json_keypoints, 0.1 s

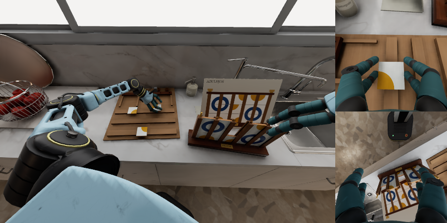R 380 -158 1307, 0 0 -100, 0 100 0, 112, tips 19 -66 131, 19 66 131, -19 66 131, -19 -66 131. L 537 370 986, 34 -51 -79, -83 -55 0, 51, tips 18 33 131, 19 -33 131, -19 -36 131, -19 36 131. Base. Head 32 49. Camera 120 42 1530, 56 34 -75, 52 -85 0
{"right": {"points": [380.2, -157.6, 1426.5, 379.9, -223.5, 1306.6, 379.9, -91.8, 1306.5], "thumb": [18.6, -65.9, 131.2], "index": [18.6, 65.7, 131.2], "middle": [-18.6, 65.7, 131.2], "ring": [-18.6, -65.7, 131.2]}, "left": {"points": [495.6, 431.9, 1080.1, 507.4, 350.8, 985.5, 566.1, 390.0, 985.6], "thumb": [18.2, 33.5, 130.8], "index": [18.6, -33.3, 130.9], "middle": [-18.6, -36.0, 131.4], "ring": [-18.6, 36.4, 131.1]}, "base": [0.0, 0.0, 0.000], "head": [0.550, 0.849]}

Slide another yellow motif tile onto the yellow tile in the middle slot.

{"right": {"points": [379.9, -157.8, 1426.6, 379.7, -223.7, 1306.6, 379.7, -92.0, 1306.6]}, "left": {"points": [495.6, 431.8, 1087.4, 507.1, 350.4, 993.0, 566.1, 389.7, 993.0], "thumb": [18.2, 33.7, 130.8], "index": [18.6, -33.7, 130.9], "middle": [-18.6, -28.8, 130.4], "ring": [-18.6, 29.4, 130.3]}, "base": [0.1, 0.3, 0.000]}
